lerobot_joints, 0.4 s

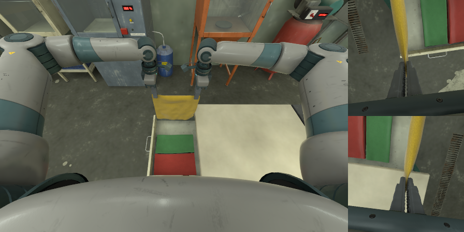R joints 86 33 -93 107 85 -86 -15, 572 -128 1057, 0 0 -100, 100 -1 0, 5. L joints 90 29 -98 104 88 -83 -15, 581 106 1057, 0 0 -100, -100 1 0, 5. Torso joints 853. Base. Head 0 58. Camera 126 0 1563, 53 0 -85, 0 -100 0
{"right_j1.pos": 86.4, "right_j2.pos": 32.8, "right_j3.pos": -93.0, "right_j4.pos": 107.4, "right_j5.pos": 85.3, "right_j6.pos": -86.1, "right_j7.pos": -14.7, "right_grip.pos": 4, "left_j1.pos": 90.0, "left_j2.pos": 29.1, "left_j3.pos": -97.8, "left_j4.pos": 104.4, "left_j5.pos": 87.8, "left_j6.pos": -82.6, "left_j7.pos": -15.0, "left_grip.pos": 4, "t1.pos": 853.0, "forward.pos": 0.0, "left.pos": 0.0, "turn_left.pos": 0.0, "pan.pos": -0.1, "tilt.pos": 57.9}

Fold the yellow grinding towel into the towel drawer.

{"right_j1.pos": 82.7, "right_j2.pos": 31.8, "right_j3.pos": -95.7, "right_j4.pos": 104.2, "right_j5.pos": 80.0, "right_j6.pos": -81.8, "right_j7.pos": -16.1, "right_grip.pos": 0, "left_j1.pos": 86.4, "left_j2.pos": 28.1, "left_j3.pos": -100.8, "left_j4.pos": 101.3, "left_j5.pos": 82.9, "left_j6.pos": -78.2, "left_j7.pos": -15.8, "left_grip.pos": 3, "t1.pos": 853.1, "forward.pos": 0.0, "left.pos": 0.1, "turn_left.pos": 0.0, "pan.pos": -0.1, "tilt.pos": 57.9}
